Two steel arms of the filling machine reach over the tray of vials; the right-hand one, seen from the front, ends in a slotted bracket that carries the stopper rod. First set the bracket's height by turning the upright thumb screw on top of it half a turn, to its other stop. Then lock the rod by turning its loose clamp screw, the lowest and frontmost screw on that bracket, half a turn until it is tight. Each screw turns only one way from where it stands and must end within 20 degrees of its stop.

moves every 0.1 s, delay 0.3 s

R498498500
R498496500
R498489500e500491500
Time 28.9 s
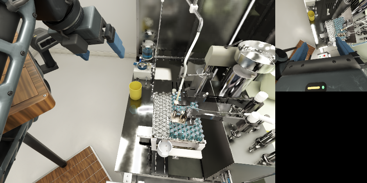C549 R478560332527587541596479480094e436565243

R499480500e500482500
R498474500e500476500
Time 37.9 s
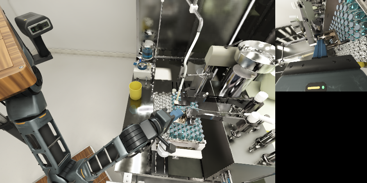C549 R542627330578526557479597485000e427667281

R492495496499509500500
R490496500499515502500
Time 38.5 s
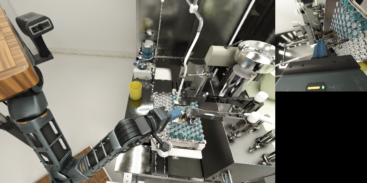C549 R540627329587529541474596488000e426671288

R499498505499520503500
R501499505499520504500
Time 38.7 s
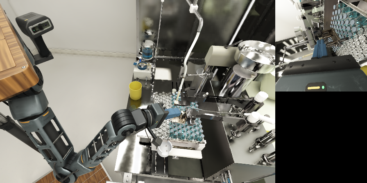C549 R540627330591531529470595491000e427673293

R502499504499519504500
R503499503499518503500
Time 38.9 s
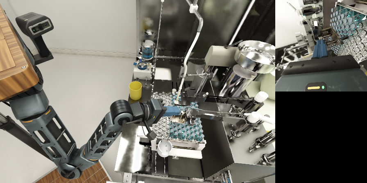C549 R540627331593533516467594495000e430674296

R504499502500512501500
R505500500
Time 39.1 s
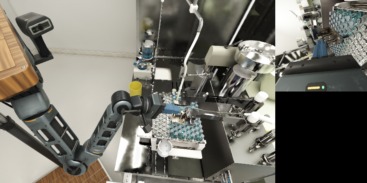C549 R540627332593536503464593500000e435673299

R506501497
R506501496
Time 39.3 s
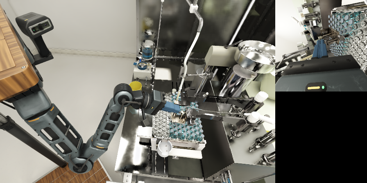C549 R541627333593537493463593503000e439672300

R504500497
hold
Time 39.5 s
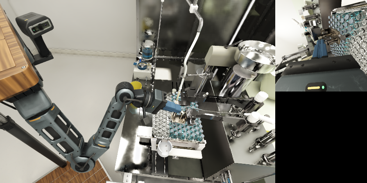C549 R542627333593537493463593504000e440672300

hold
R507502495e502497494
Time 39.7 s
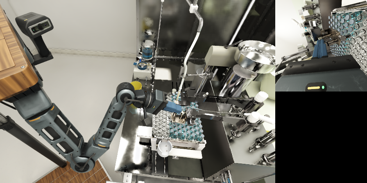C549 R542627333593537493463593503000e439672300

R509503492e501497493
R511503488
R511504485
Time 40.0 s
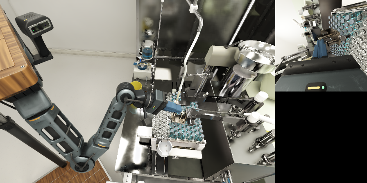C549 R542627333593537493463593503000e440672300

R511504482
R511504481
